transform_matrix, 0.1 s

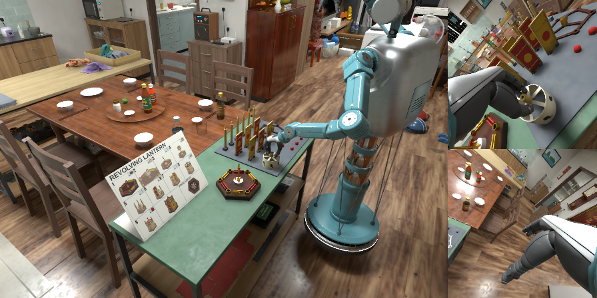R 460 -109 691, 0 0 -100, 100 0 0, 96, tips 15 -12 123, 21 106 124, 4 106 125. L 250 482 88, 4 1 -100, -100 -9 -4, 29, tips 15 -25 124, 21 -69 125, 4 -69 125. Base. Camera -550 1433 927, 65 -51 -55, -62 -79 0
right matrix: -0.001 1.000 -0.003 0.460 1.000 0.001 0.001 -0.109 0.001 -0.003 -1.000 0.691; gripper: 0.096; thumb: 0.015 -0.012 0.123; index: 0.021 0.106 0.124; middle: 0.004 0.106 0.125
left matrix: 0.092 -0.995 0.036 0.250 -0.996 -0.092 0.006 0.482 -0.003 -0.037 -0.999 0.088; gripper: 0.029; thumb: 0.015 -0.025 0.124; index: 0.021 -0.069 0.125; middle: 0.004 -0.069 0.125
base: 0.000 0.000 0.000

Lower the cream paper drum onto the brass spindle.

left matrix: 0.092 -0.995 0.036 0.251 -0.996 -0.092 0.006 0.482 -0.002 -0.037 -0.999 0.088; gripper: 0.022; thumb: 0.016 -0.031 0.124; index: 0.021 -0.066 0.125; middle: 0.004 -0.065 0.125
